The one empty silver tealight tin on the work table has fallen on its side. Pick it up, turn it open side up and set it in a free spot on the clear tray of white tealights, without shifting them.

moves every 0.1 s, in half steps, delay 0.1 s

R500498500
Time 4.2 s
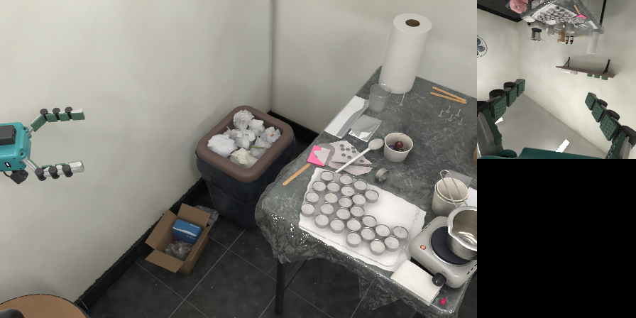C548 R420655404598507518483486598116

R506500501504502502500
R518504502507504509500
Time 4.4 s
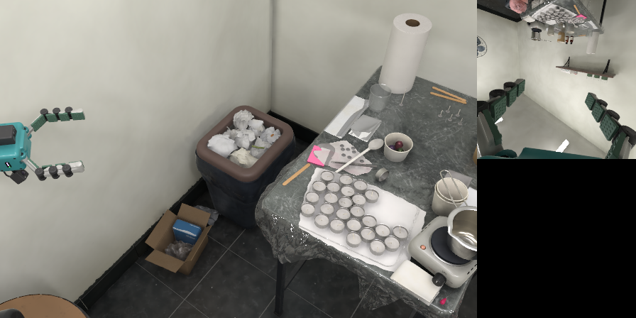C548 R421655404598508517484484597116

R536510504512508515500
R551516508518510520500
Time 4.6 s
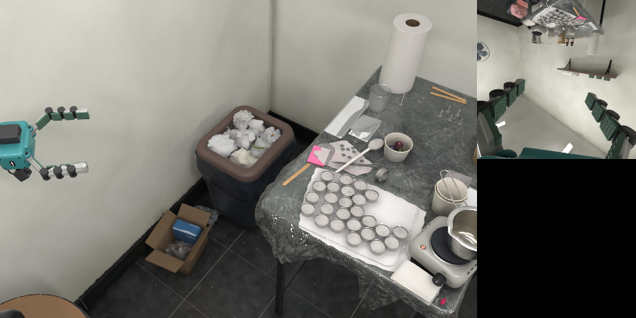C548 R424656405598512515488480597116

R563520511523512525500
R573524514529514529500
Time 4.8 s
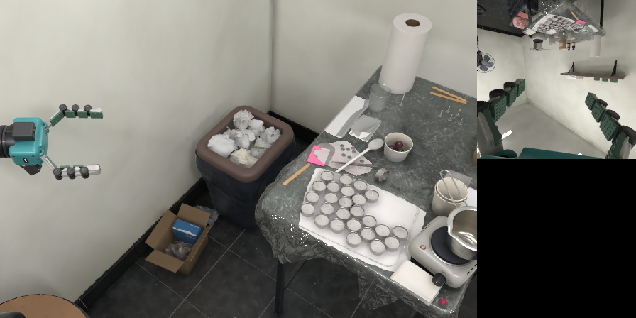C548 R434660406597523511497468595116

R581526515533516532500
R583526515533518530500
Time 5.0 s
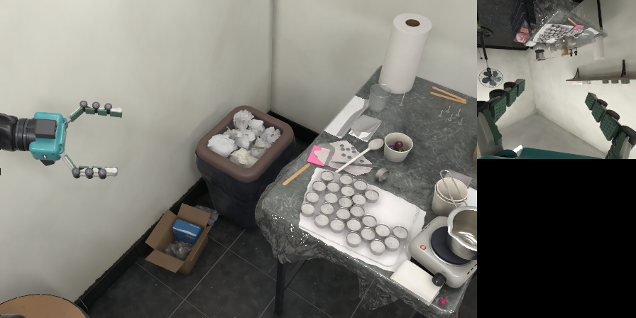C548 R443663408594533508508456590116

R585526518533518528500
R584526520533518528500
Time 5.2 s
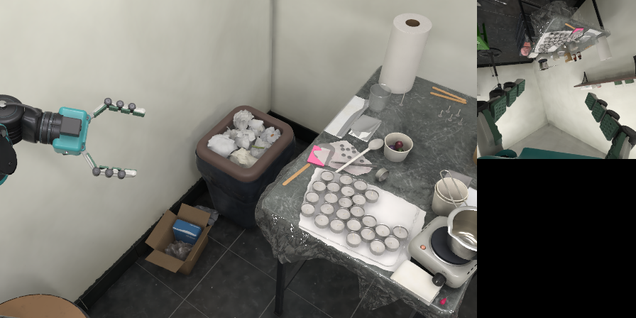C548 R453666410591542506519447582116

R586526520533520528500
R586526520533522526495
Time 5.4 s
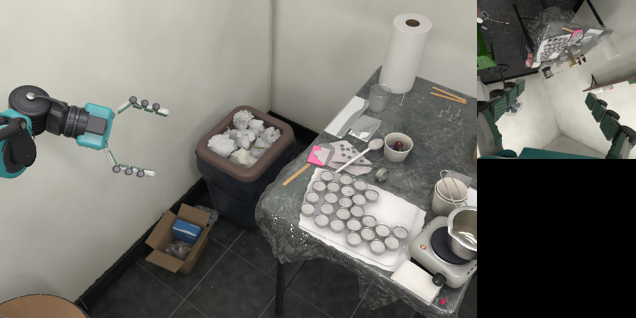C548 R460668412587548505529441576116

R588526520534522524500
R588526520534522524479
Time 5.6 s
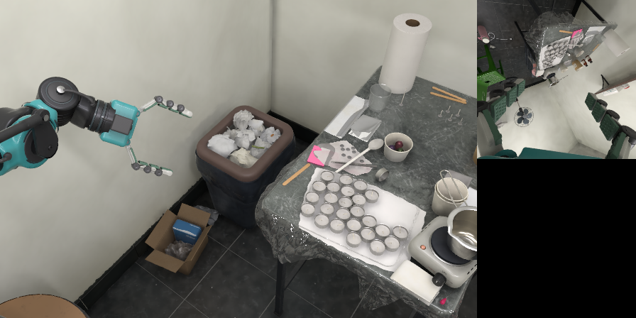C548 R470672414583556504541435565116

R590526522534524522500
R592526524534526520465
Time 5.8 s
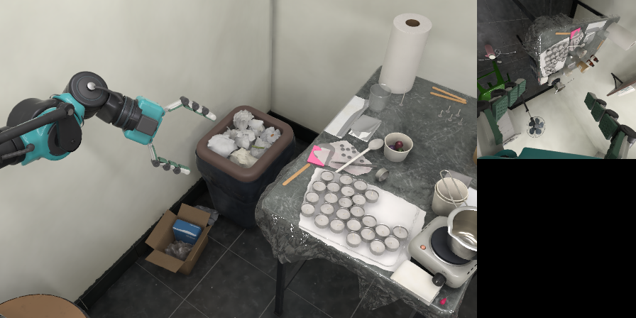C548 R483676418577564504555431548100

R592528524534526520500
R592528522534528520470
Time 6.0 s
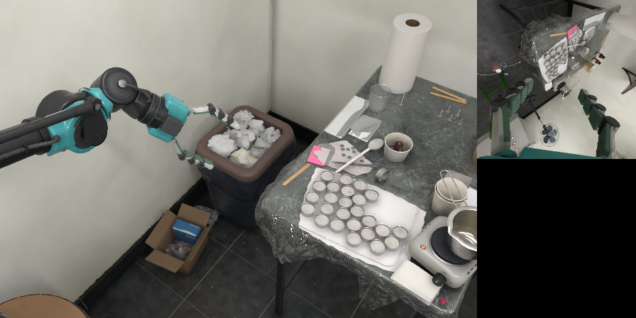C548 R491678420573568504562431537081

R594528523532528518500
R594528525532530518475
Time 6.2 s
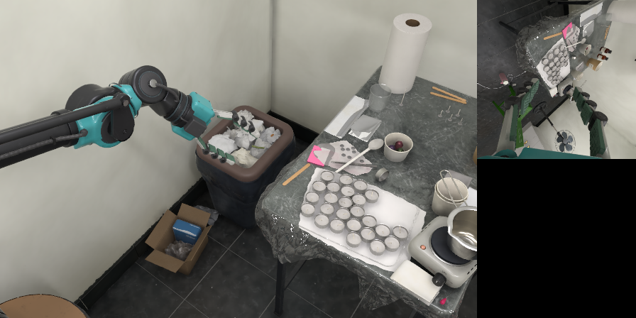C548 R504683423567574505572433517061

R592528524532530516500
R592526524530530516479
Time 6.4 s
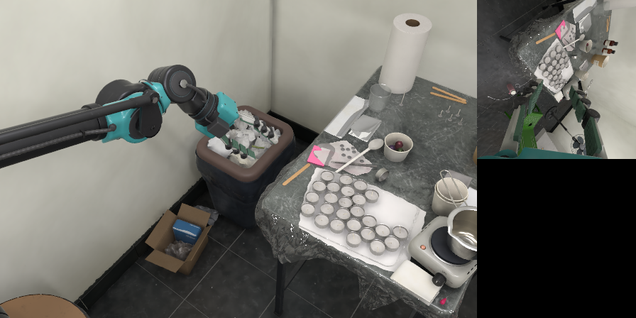C548 R514686426563577507577437500046

R592528524528530515500
R594528525529532513500
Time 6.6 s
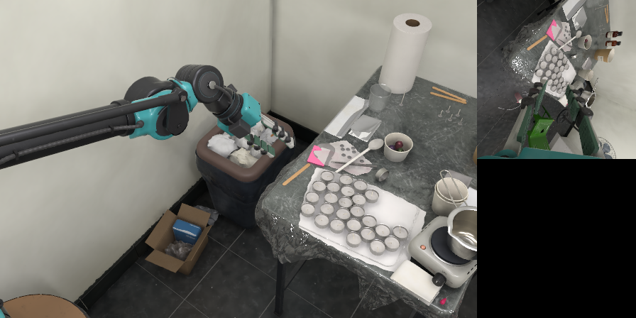C548 R525689429559580508580442484036

R592528524529532511500
R592530524529532511500
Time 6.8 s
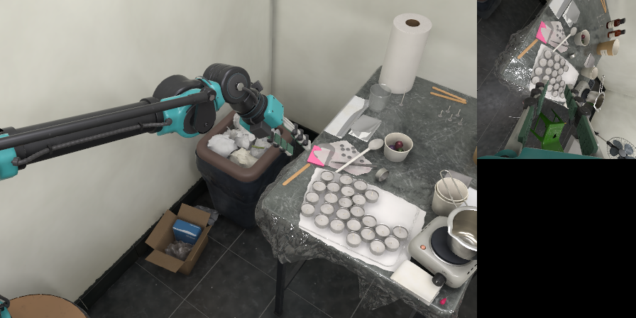C548 R536693431556582510580449467036

R590530524529532511500
R590532524527532511500
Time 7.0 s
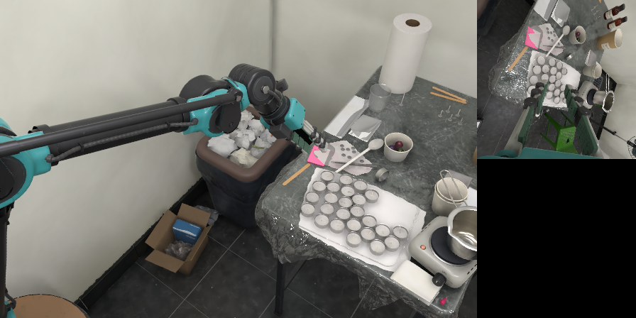C548 R546697434554584512577457452036

R590534526527532511500
R590534524527532511500
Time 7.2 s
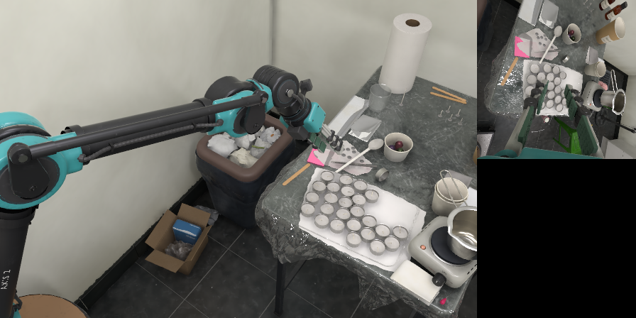C548 R554700436552585513573464442036

R586538524527532509500
R584542526527532509500
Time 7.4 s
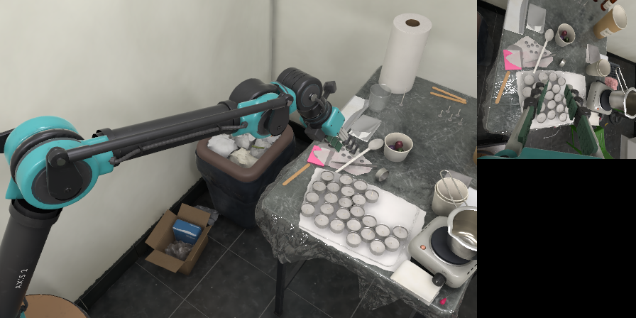C548 R566706440549586516565476427036

R578544525525530509500
R568544520523528509500
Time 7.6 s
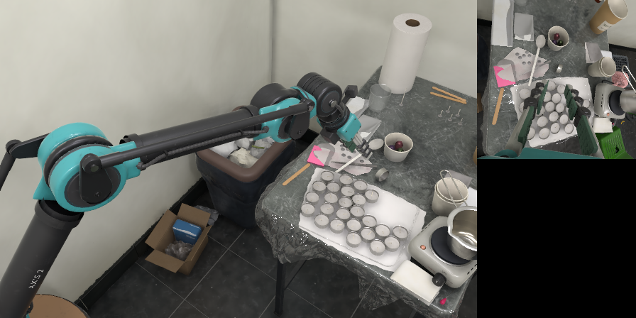C548 R573710442548586517558483421036

R552542518521524506500
R539540514517520506500
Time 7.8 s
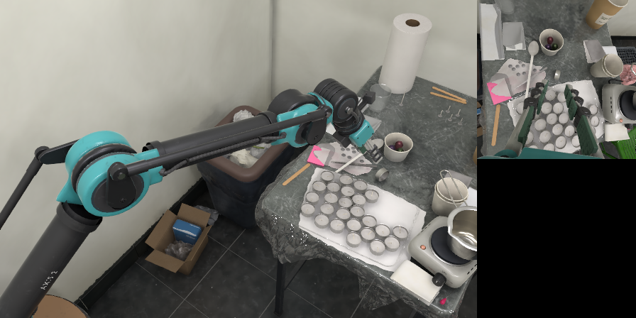C548 R581717444547586520549494413036

R525532511514516504500
R513524506510512503500
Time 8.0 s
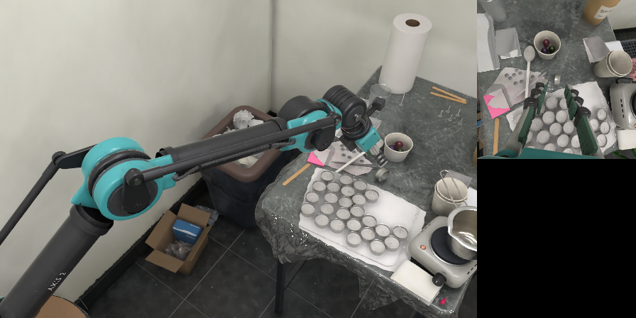C548 R583720445547586521545498411036

R504512502
R498502502502502500500
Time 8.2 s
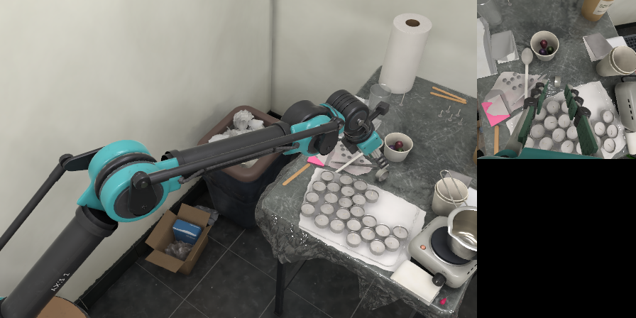C548 R584722445546586522543500410036

hold
hold
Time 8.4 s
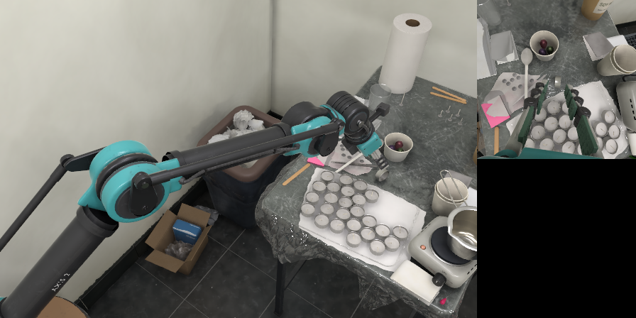C548 R584722446547586522542500409036

R498496500
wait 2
R496492500
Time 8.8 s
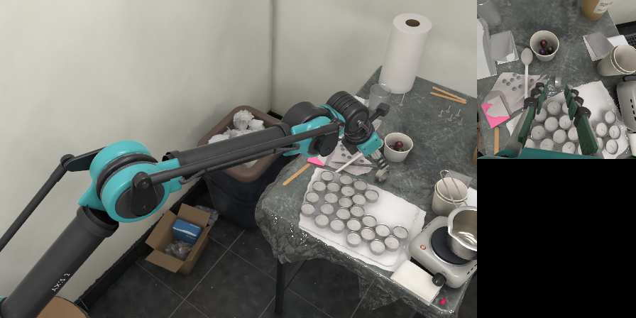C548 R584722446546586522542500409036

R496490500
hold
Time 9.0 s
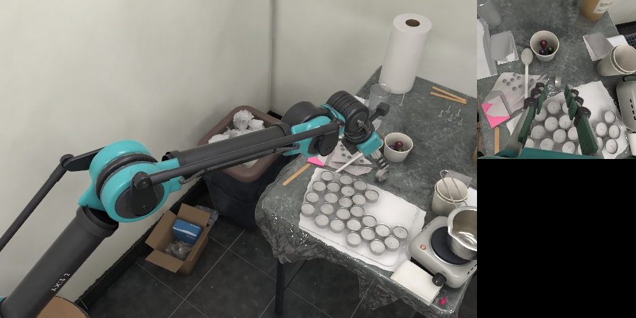C548 R584722446546586522542500409036

R496496500
hold
